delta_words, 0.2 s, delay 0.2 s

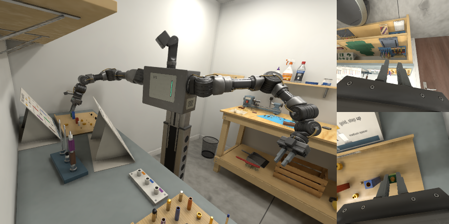R -778 424 1228, -28 93 -25, -67 0 74, 18. L 557 366 612, -61 74 -28, 35 -7 -93, 22. Base. Camera 1341, 3 28 96, 100 -9 0

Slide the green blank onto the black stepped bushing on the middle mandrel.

R left 7 up 30 near 22 tipaway 0 close 6 L right 0 B500500500
